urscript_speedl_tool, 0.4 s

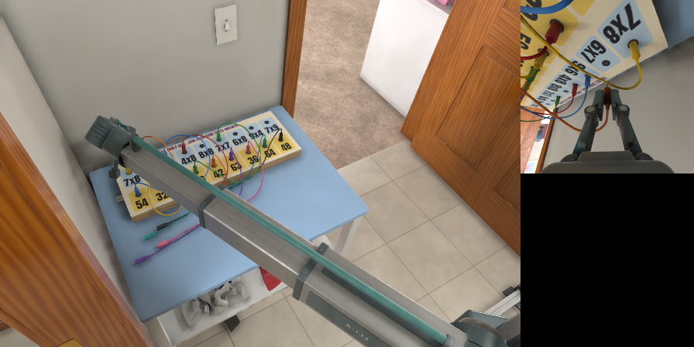R -351 906 821, 12 84 53, -98 0 22, 11. Base. Camera 1030, 2 78 63, 100 -2 0

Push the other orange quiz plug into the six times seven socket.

speedl(in_tool([0.038, -0.001, 0.055, -0.01, -0.03, -0.02]), a=5)
rq_move(255)
set_base([0.000, 0.000, 0.000])
